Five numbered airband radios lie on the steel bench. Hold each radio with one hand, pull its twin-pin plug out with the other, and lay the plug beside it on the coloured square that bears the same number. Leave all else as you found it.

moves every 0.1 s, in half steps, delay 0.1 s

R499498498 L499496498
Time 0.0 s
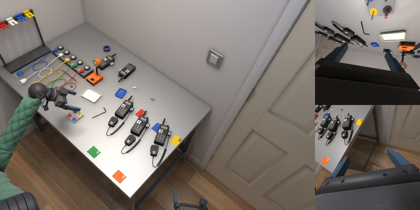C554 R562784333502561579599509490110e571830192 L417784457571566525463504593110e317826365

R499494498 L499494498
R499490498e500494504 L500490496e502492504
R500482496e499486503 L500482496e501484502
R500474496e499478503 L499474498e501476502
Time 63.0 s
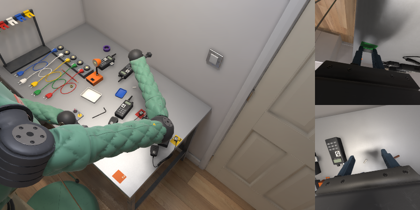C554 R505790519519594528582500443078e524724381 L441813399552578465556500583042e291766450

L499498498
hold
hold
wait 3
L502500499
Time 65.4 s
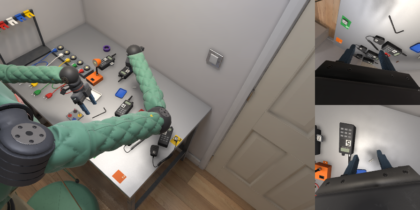C554 R495790527506596527598499481054e521720389 L440773441540588475526515595069e298754475

R481498511501480502500 L496442587499480513500
R481496511500478500496 L496446591499480513505
R481496511500478500500 L498456597499480513500
R481496511501480502497 L498466601499480513505
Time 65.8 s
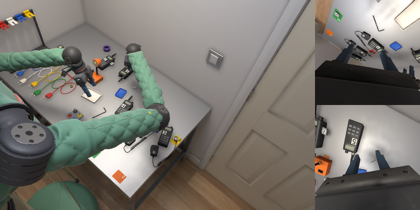C554 R491790530501596527600500497047e519719392 L439760461534592480509518598079e302748486

R481498511501480502500 L496480606501480513500
R482496510501480502500 L495494605501478513500
R481496511501478502500 L496498606501478513500e516484521
R481496511501478502500 L498498606501480513500
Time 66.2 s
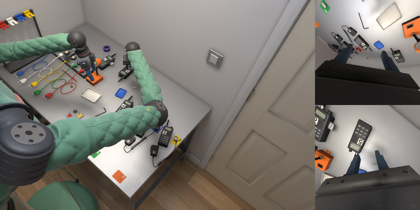C554 R487790533496596527599501512044e517718395 L439756485528595484492519598084e303741493

R482496510503480501500 L497500604500480511500
R482496510503480501500 L496500606502478510500
R481496511503480501500 L497500608503478512500
R481496511501480502500 L496500606503478512500
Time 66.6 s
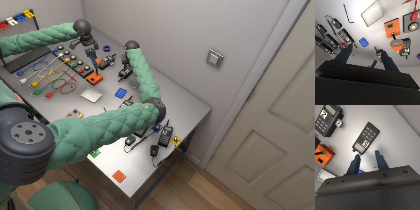C554 R483790536490596527596502528044e515717398 L438756509522597488475517595084e306737498

R483496512503478501500 L496498606502478510500e536488522
R483496512503480501500 L495500605502478510500e539490520
R481496511503480501500 L497508604502478510500e541490519
R481496511503480503500 L496518602504478509500e543492519
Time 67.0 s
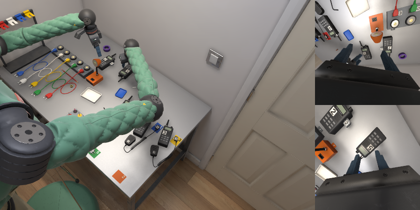C554 R479791539485595526590502543044e512717401 L437757533515599491458514590084e311733503

R481496511505478502500 L496542591505478511500
R481496511505480502500 L497566573505478511500
R482494510504480500500 L499584553504478509500
R481494511504480500500 L497596534506478508500
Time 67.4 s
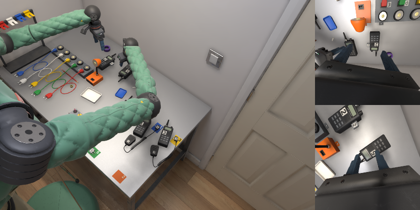C554 R475791542480594526583502556044e509716404 L437766553508600495443509582084e318732505

R481496511505480502500 L495600519506480508500e535532480
R482496510505480502500 L497598508506480508500e536536478
R483496507505482502500 L500580500505484507500
R487496506503486501500 L499558498504488505500
